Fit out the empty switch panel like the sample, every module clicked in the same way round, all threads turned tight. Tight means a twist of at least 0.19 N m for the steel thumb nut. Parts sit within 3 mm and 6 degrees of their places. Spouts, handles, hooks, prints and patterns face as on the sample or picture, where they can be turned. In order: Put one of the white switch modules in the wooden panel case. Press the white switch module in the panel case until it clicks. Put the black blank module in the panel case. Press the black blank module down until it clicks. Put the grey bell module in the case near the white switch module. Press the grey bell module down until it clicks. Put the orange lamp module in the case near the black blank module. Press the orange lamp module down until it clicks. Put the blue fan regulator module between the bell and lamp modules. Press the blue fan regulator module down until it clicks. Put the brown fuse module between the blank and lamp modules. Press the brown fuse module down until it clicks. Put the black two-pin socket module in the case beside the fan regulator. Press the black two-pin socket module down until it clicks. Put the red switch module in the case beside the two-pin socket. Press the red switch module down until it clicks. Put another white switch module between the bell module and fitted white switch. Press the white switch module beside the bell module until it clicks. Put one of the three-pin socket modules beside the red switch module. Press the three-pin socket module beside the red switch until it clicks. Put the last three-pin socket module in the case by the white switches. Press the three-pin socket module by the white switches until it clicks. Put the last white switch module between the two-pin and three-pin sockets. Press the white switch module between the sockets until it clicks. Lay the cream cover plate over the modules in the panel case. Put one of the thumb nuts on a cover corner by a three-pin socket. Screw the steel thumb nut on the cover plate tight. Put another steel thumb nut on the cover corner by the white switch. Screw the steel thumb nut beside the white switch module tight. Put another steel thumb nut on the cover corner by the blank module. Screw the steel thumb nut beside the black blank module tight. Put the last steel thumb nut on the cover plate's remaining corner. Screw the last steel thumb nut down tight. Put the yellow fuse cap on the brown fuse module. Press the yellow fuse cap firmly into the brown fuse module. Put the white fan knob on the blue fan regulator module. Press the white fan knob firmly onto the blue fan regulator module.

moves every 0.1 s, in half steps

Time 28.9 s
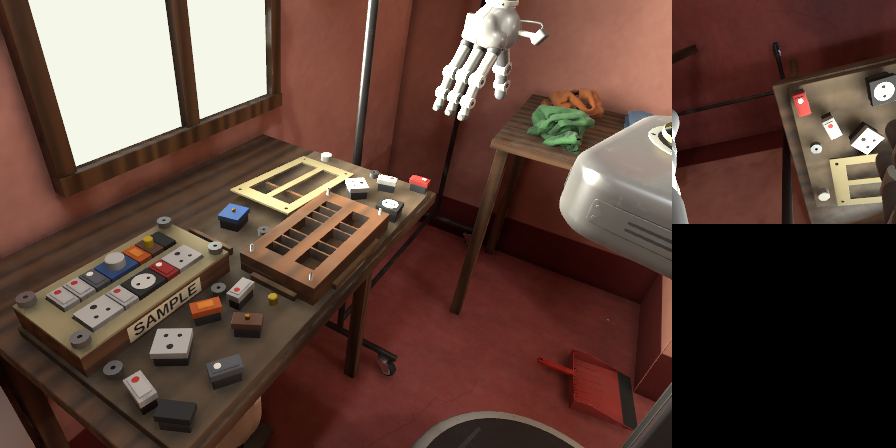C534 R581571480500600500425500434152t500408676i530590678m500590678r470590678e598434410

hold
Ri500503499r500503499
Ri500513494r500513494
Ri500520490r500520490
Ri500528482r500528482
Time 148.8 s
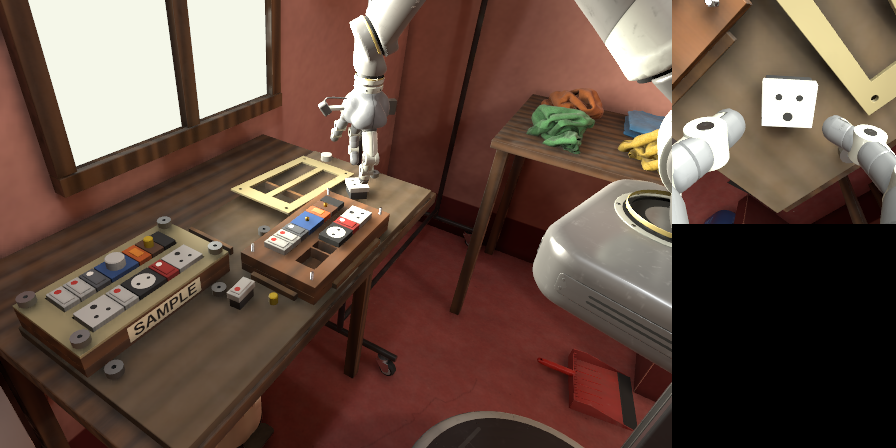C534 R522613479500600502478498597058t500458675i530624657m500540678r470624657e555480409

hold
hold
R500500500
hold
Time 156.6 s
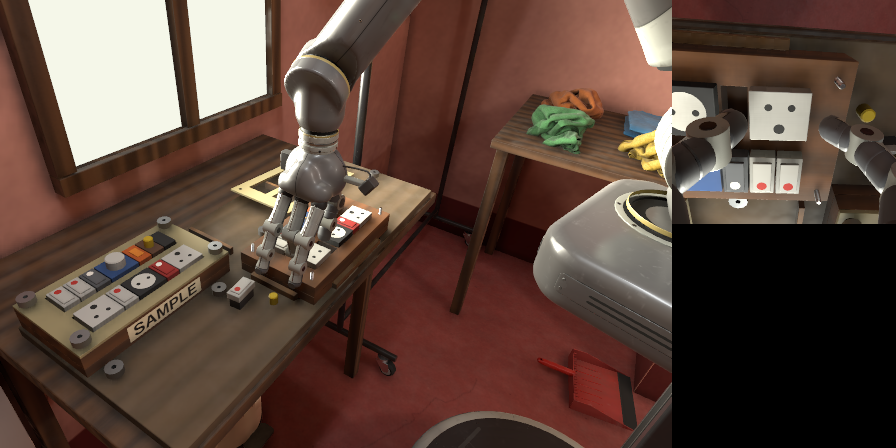C534 R498613404499600497448497414055t500460675i530595676m500538678r470601674e561468392

R481476469498502501500i500517491m500502500r500515490
R476490460t500499500i500517490r500514490
R478502466500502500500i500515490r500513490
R483506475i500513490r500511492
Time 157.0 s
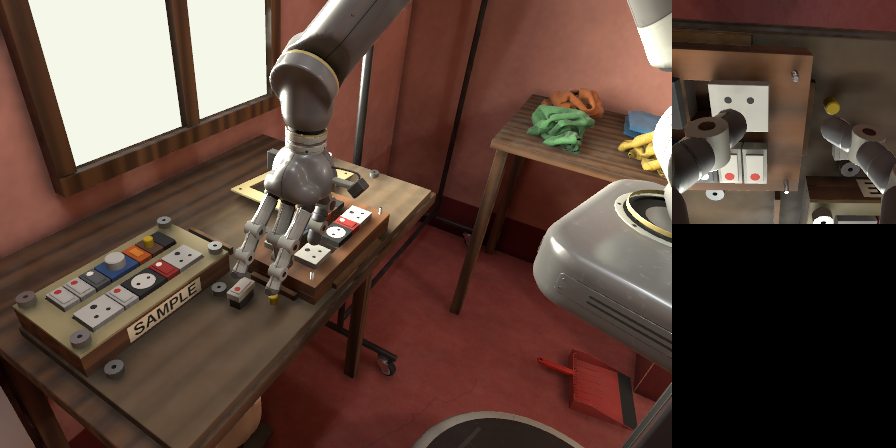C534 R494611397499600497447497415056t500459675i530614665m500539678r470616664e560468389

R493510488i500510492r500508494
R500512497i500506495
R501518502r500501499
R501524502
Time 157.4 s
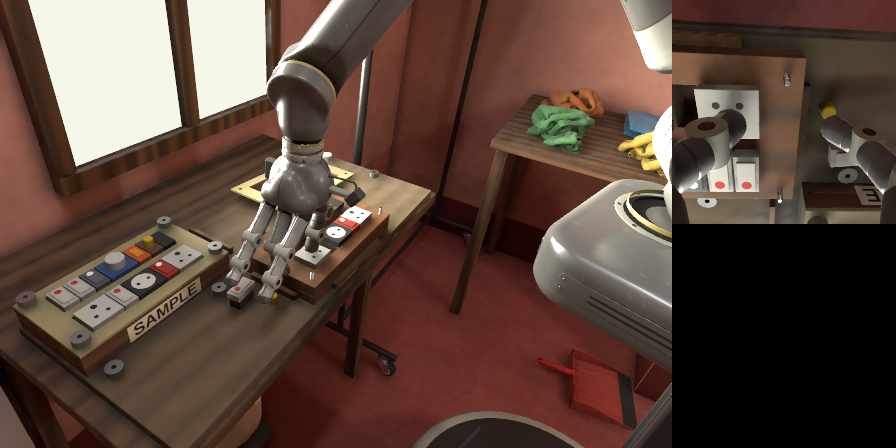C534 R493613396499600497447497415057t500459675i530624657m500539678r470624657e558469389

R501528502
R500530500t500498501r500503497
R499536498t500497502
R499538498t500496503
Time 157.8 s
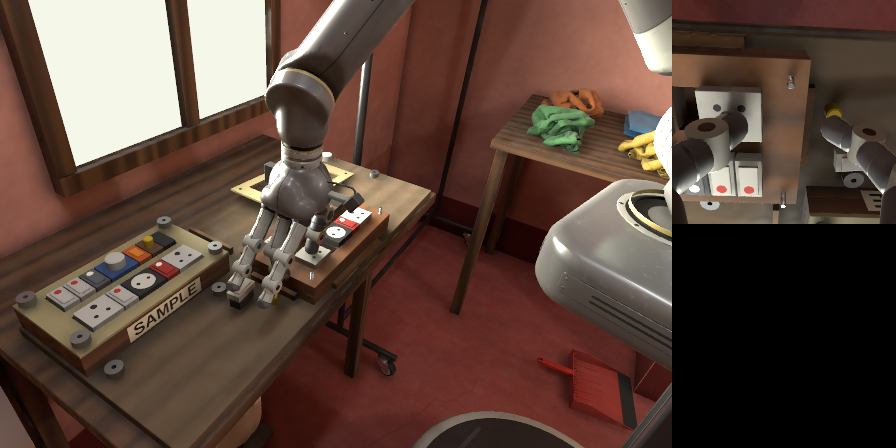C534 R493615396500600500446500416055t500461674i530624657m500539678r470622659e556471387

Rt500496503
hold
R500536500491498505500t500495504
Rt500494504
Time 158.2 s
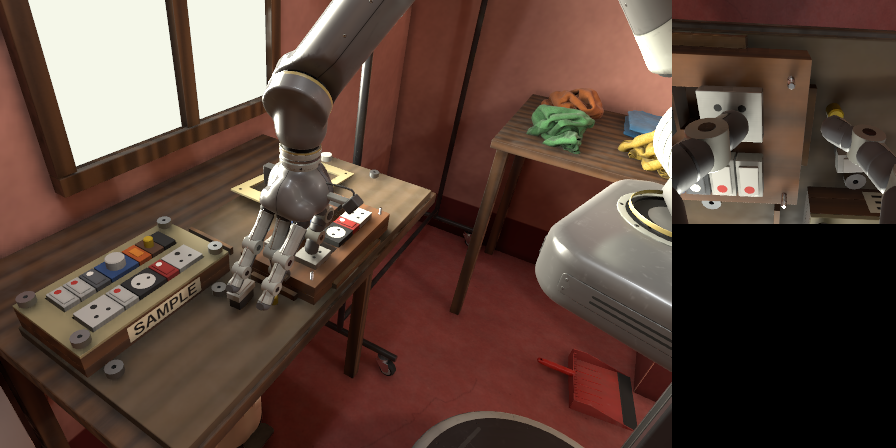C534 R493615396500600502446502416055t500461674i530624657m500539678r470622659e555471386

hold
R500534500t500496503r500502498
R500524500t500502501i500499501m500493499r500501499
R500512500t500508500i500493505m500485497r500498501
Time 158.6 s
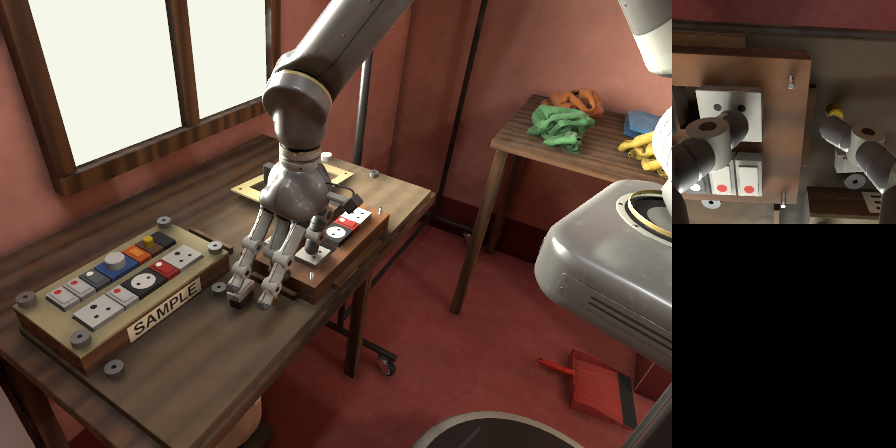C534 R493615396501600501446501416052t500461675i530624658m500536677r470621660e555471386

R500494500t500514498i500493506m500476494r500495504
R495474497t500499501i500502498m500504501r500505496
R474466490494496505500r500504497
R450472479494492505500r500506495
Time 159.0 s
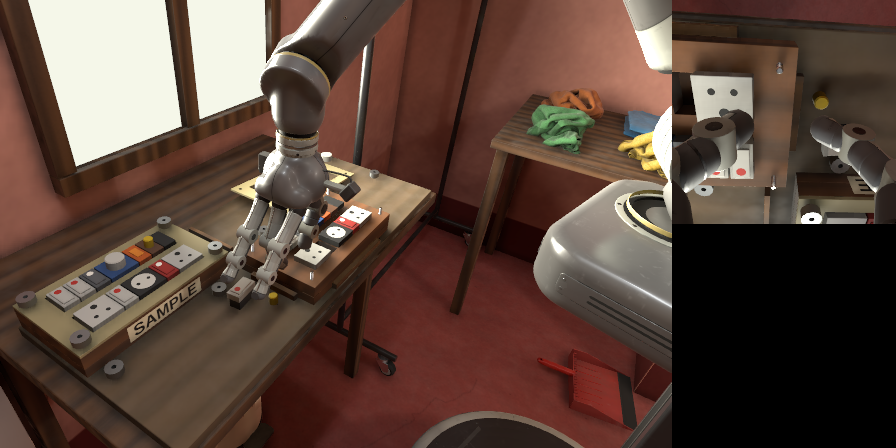C534 R489610395498600497448497414047t500464675i530623658m500533677r470620662e558469388

R425496471493488503500r500505496
R413516465493486503500r500505496
R425520471495490504500
R446516477497492503500
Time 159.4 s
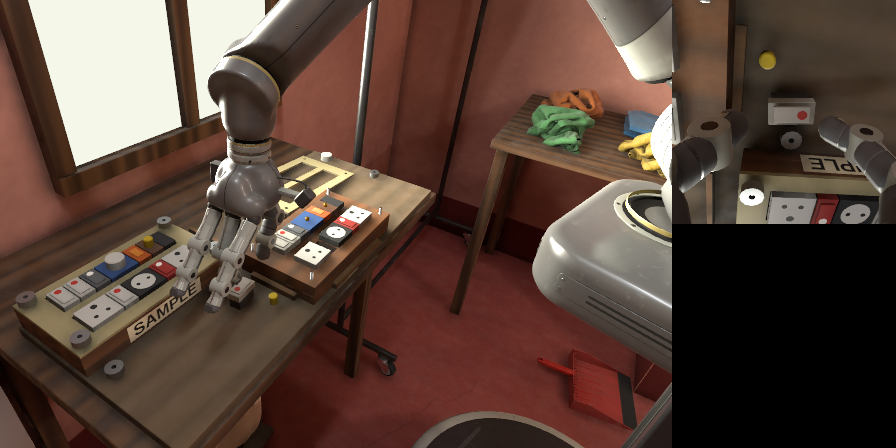C534 R474612389497600493455492411053t500461676i530625657m500537678r470623658e550477389

R472508487r500502498
R492504496
hold
hold
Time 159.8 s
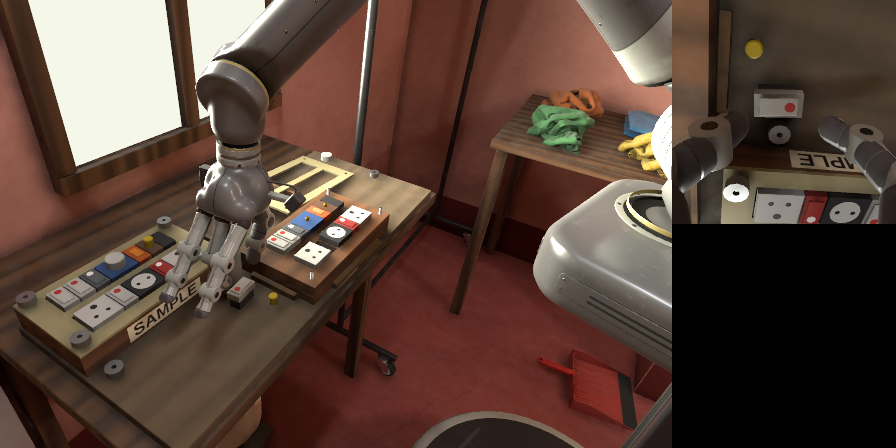C534 R470613387497600492457492410053t500461676i530625657m500537678r470623659e547479389

hold
R501508502
R501514502
R500524503
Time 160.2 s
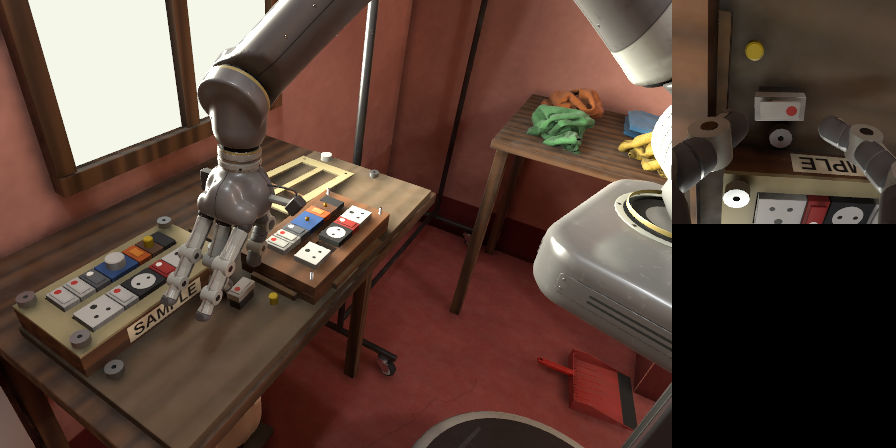C534 R471615387496600492457491410053t500461676i530625657m500537678r470623659e547480390

R500530503
R500532500
R500532500
R500526500
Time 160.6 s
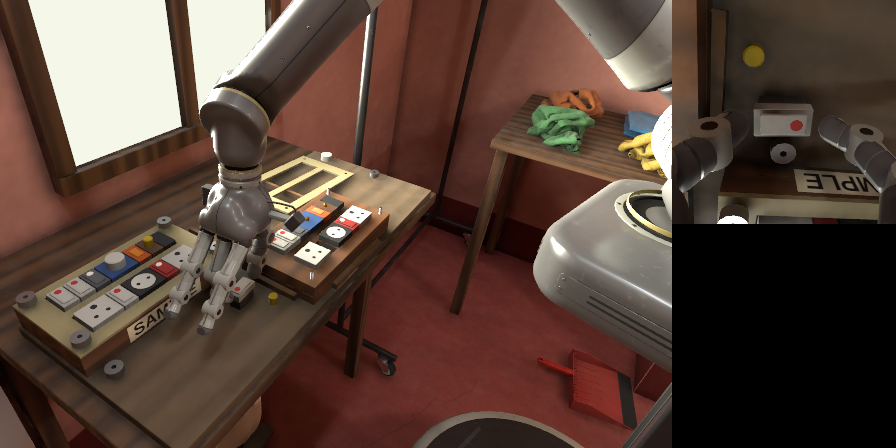C534 R470622387497600492457491410053t500461676i530625657m500537678r470623659e543484390

R500516500
R500508500
hold
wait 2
Rt500505500m500495500r500502498
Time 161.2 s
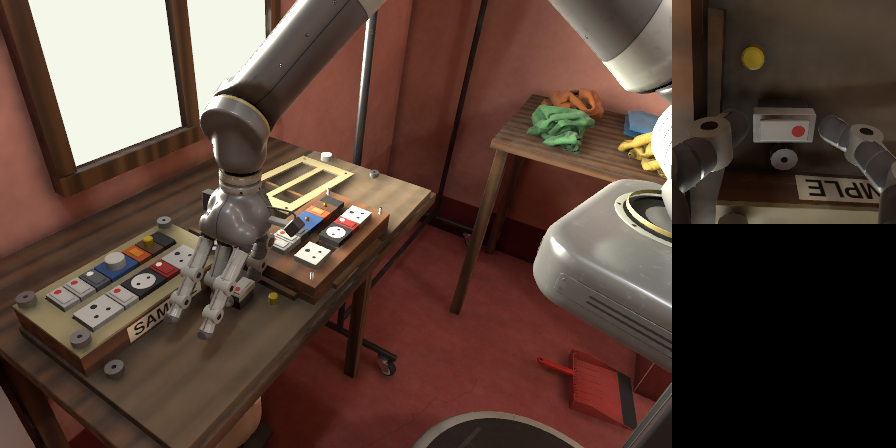C534 R470624387496600492457491410053t500461676i530625657m500537678r470623659e542485391

hold
hold
Rt500505500m500496500
Rt500504499i500499501m500493498r500502498
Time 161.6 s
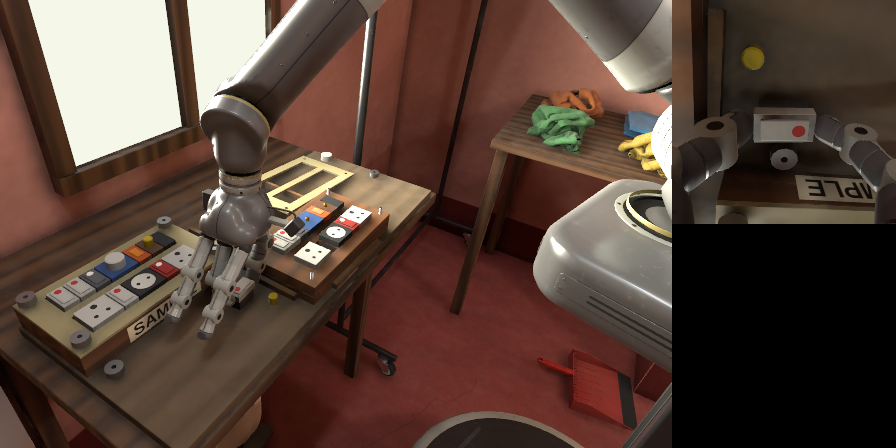C534 R470624387496600492457491410044t500466676i530625657m500533678r470622660e543485391

Rt500511497i500494505m500481495r500499501
Rt500518494i500493506m500471490r500495504
Ri500492506r500492506
R503492500t500520494i500492506m500472490r500491507e504492492
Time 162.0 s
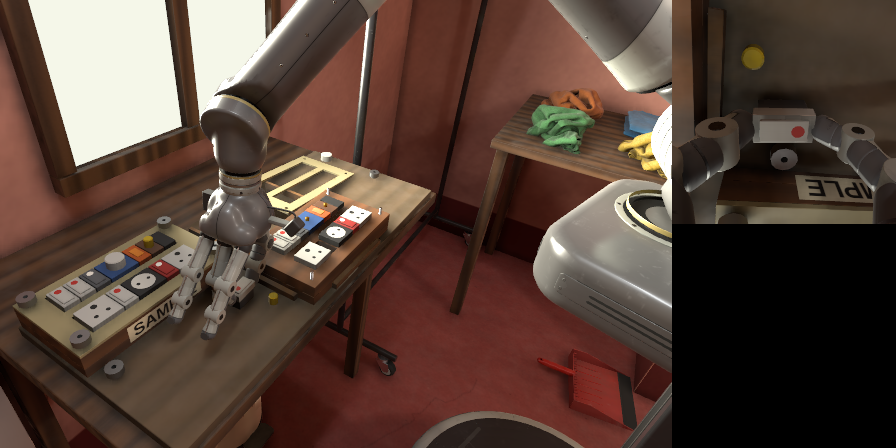C534 R470624387496600492457491410040t500467675i530617663m500530677r470615665e542485391

R503476500i500492506r500492506
R503456500500502500500i500492505r500492505
R505438506500508500500i500492505r500495503
R516434513500522500500i500492505r500496502
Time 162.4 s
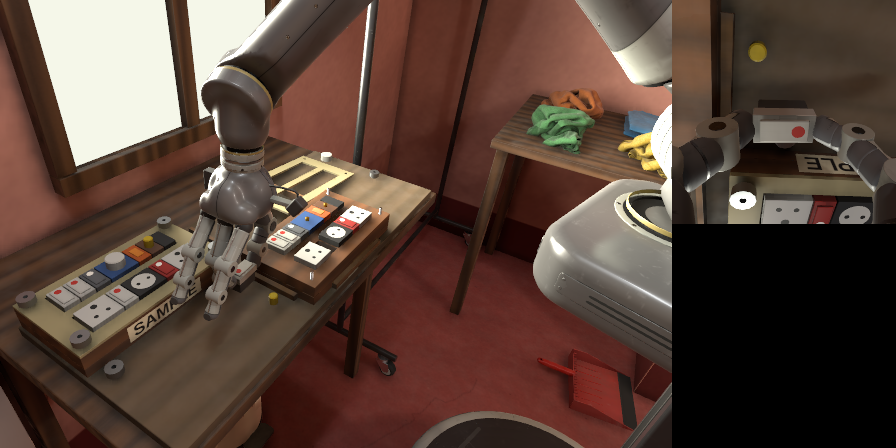C534 R471613388495600493453491412040t500467675i530608669m500530677r470607670e547479389

R530440522500542500500i500492505r500494503
R544458532500560500500i500492505
R553480540500574500500i500491504r500494503
R560496546499586498500i500493503r500494503
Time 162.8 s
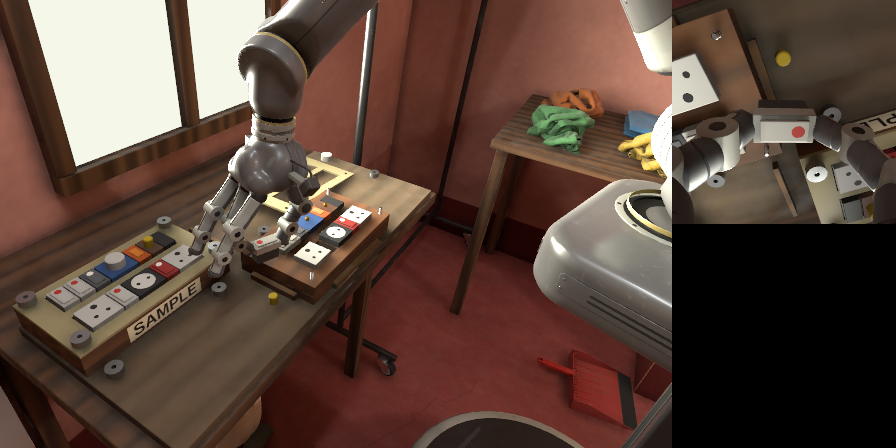C534 R480606394492600495422491438040t500467675i530599674m500530677r470602673e556470386

R566500550499594498500
R569500550500594500500i500498501r500495502
R567500549500592500500
R560506546499586498500
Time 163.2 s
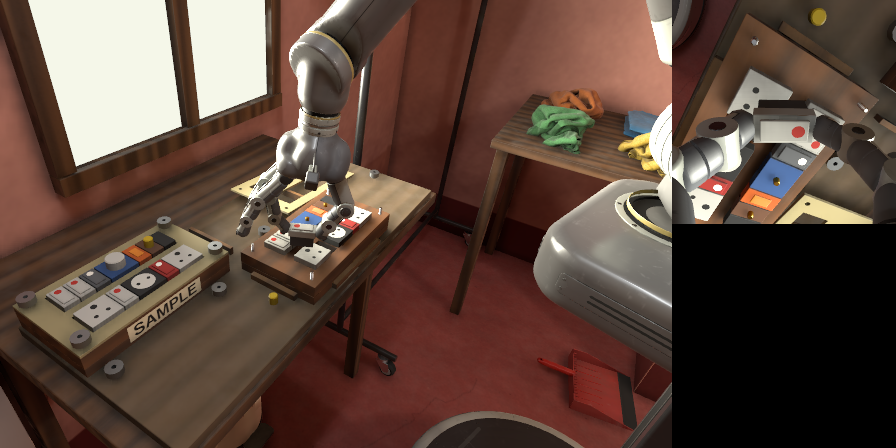C534 R494606405490600500401490505040t500467675i530595676m500530677r470595676e563464382

R552512543500576497500e504496476
R541516531502558499500
R526514520502540499500
R517510512502524499500
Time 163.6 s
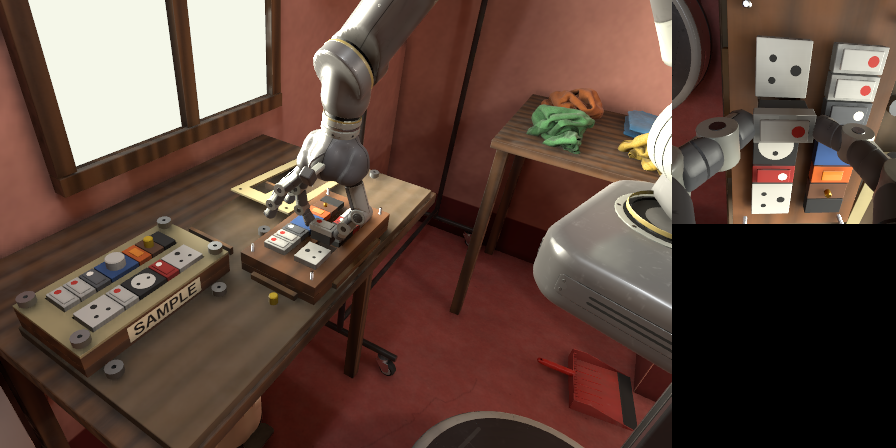C534 R504609413492600504415491551040t500467675i530594676m500530677r470595676e563464378

hold
R500502500500500500500
hold
hold
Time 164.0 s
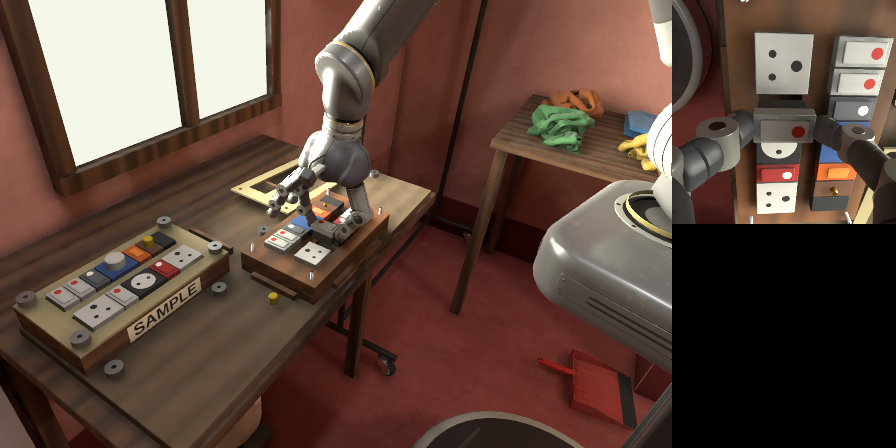C534 R504610414492600505416491553040t500467675i530594676m500530677r470595676e563464378

hold
hold
R501504502
R501508502
R501512502498498501500
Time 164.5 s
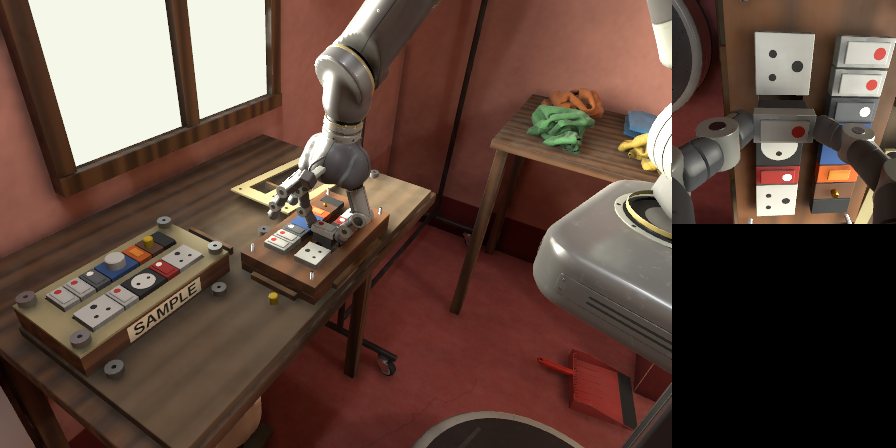C534 R504611414492600505415491552040t500467675i530594676m500530677r470595676e562464378

R501516502
R501520502
R500520500
R500520500
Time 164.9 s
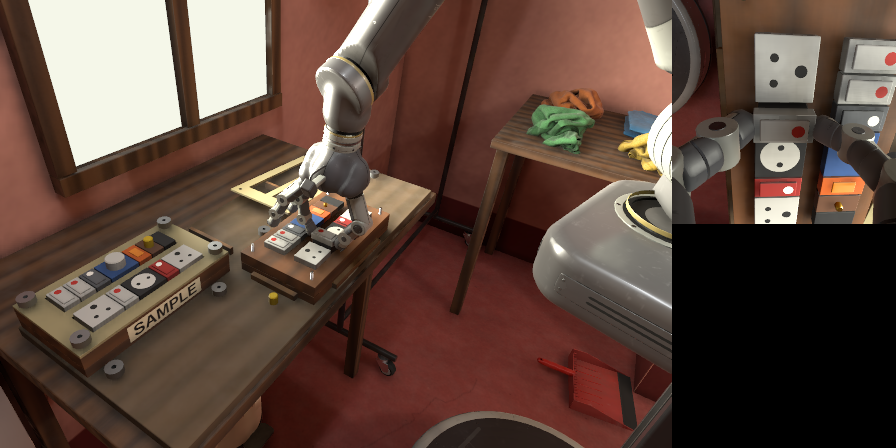C534 R505615414492600504415491552040t500467675i530594676m500530677r470595676e560466380

R500518500
R500514500
R500512500
hold
